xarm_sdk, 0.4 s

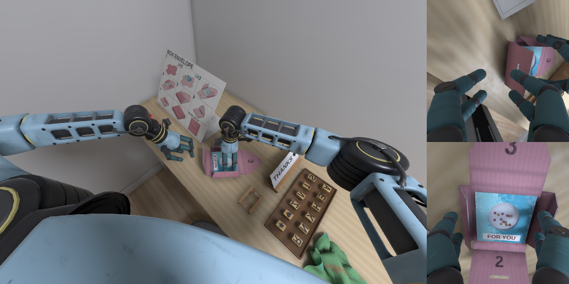R 428 67 47, 1 2 -100, -90 -43 -2, 112, tips 18 -66 131, 19 66 131, -19 66 131, -19 -66 131. L 359 216 98, 19 -42 -89, 37 -81 46, 34, tips 19 26 131, 19 -25 131, -19 -25 131, -19 26 131. Base. Camera 122 25 586, 54 18 -82, 31 -95 0
right.set_servo_cartesian([427.9, 66.6, 47.1, -179.1, 0.8, -64.3])
right.set_gripper_position(850)
right.move_thumb(18.5, -66.5, 131.0)
right.move_index(18.6, 65.8, 131.0)
right.move_middle(-18.6, 65.9, 130.8)
right.move_ring(-18.6, -65.5, 130.7)
left.set_servo_cartesian([358.9, 216.2, 98.3, 152.8, -0.2, 24.4])
left.set_gripper_position(261)
left.move_thumb(18.5, 25.6, 131.2)
left.move_index(18.6, -25.0, 131.3)
left.move_middle(-18.6, -25.4, 130.9)
left.move_ring(-18.6, 25.5, 131.4)
base.move(0.0, 0.0, 0.0)

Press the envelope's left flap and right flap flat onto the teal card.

right.set_servo_cartesian([428.0, 66.7, 30.9, -179.6, 0.4, -65.6])
right.move_thumb(18.9, -65.8, 131.1)
right.move_index(18.6, 66.1, 130.8)
right.move_middle(-18.6, 66.2, 130.6)
right.move_ring(-18.6, -65.6, 130.6)
left.set_servo_cartesian([358.9, 215.9, 98.3, 152.8, -0.2, 24.4])
left.set_gripper_position(263)
left.move_thumb(18.5, 25.8, 131.2)
left.move_index(18.6, -24.9, 131.4)
left.move_middle(-18.6, -26.1, 131.5)
left.move_ring(-18.6, 25.8, 131.2)
base.move(0.0, -0.1, 0.0)
